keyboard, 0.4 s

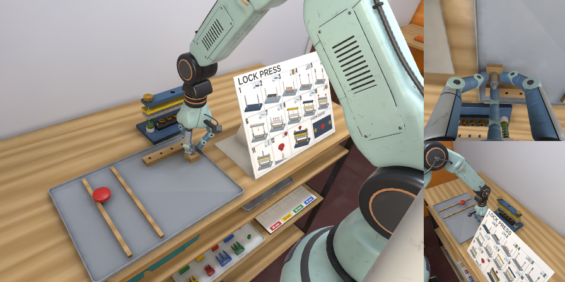R -8 553 640, 0 100 0, -98 0 -22, 24, tips 0 -20 147, 17 10 146, -17 10 146. Base. Camera 612, 6 64 77, 100 -9 0

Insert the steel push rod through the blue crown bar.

> x12 thumb 0 8 0 index -6 -3 0 middle 5 -3 0
